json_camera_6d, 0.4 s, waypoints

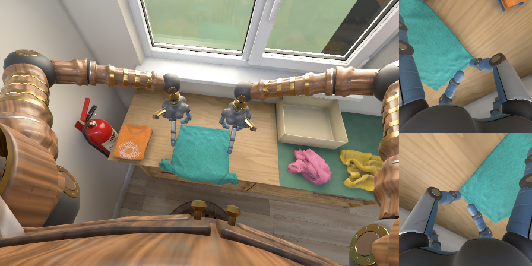R 172 -29 945, -1 47 88, -98 -16 7, 29, tips 0 -28 178, 145 0 158, 0 21 177, -145 0 158. L -111 -64 964, 2 48 88, -99 -11 8, 26, tips 0 27 177, 144 0 159, 0 -19 176, -144 0 159. Base. Camera 1795, 0 -47 -88
{"right": {"position": [0.172, -0.029, 0.945], "rotation": [-0.179, 0.867, -0.466, -0.984, -0.164, 0.073], "gripper": 0.029, "thumb": [0.000, -0.028, 0.178], "index": [0.145, 0.000, 0.158], "middle": [0.000, 0.021, 0.177], "ring": [-0.145, 0.000, 0.158]}, "left": {"position": [-0.111, -0.064, 0.964], "rotation": [-0.133, 0.873, -0.469, -0.991, -0.110, 0.077], "gripper": 0.026, "thumb": [0.000, 0.027, 0.177], "index": [0.144, 0.000, 0.159], "middle": [0.000, -0.019, 0.176], "ring": [-0.144, 0.000, 0.159]}, "base": [0.000, 0.000, 0.000]}

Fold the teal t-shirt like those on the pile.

{"right": {"position": [0.166, -0.048, 0.955], "rotation": [-0.197, 0.866, -0.460, -0.980, -0.190, 0.062], "gripper": 0.024, "thumb": [0.000, -0.023, 0.177], "index": [0.145, 0.000, 0.159], "middle": [0.000, 0.018, 0.176], "ring": [-0.145, 0.000, 0.159]}, "left": {"position": [-0.100, -0.080, 0.972], "rotation": [-0.148, 0.873, -0.465, -0.989, -0.130, 0.072], "gripper": 0.020, "thumb": [0.000, 0.027, 0.179], "index": [0.146, 0.000, 0.158], "middle": [0.000, -0.025, 0.179], "ring": [-0.146, 0.000, 0.158]}, "base": [0.000, 0.000, 0.000]}
